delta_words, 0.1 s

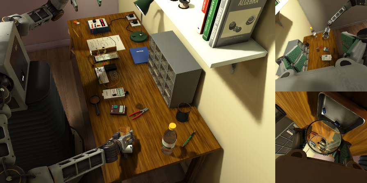R -42 1070 656, 27 62 74, -93 36 4, 71. L -235 559 1101, 37 52 -77, -91 3 -41, 112. Camera 1128, 2 73 68, 100 -2 0

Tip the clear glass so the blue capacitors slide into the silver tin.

R near 1 tipaway 1 close 16 L right 0 tipaway 0
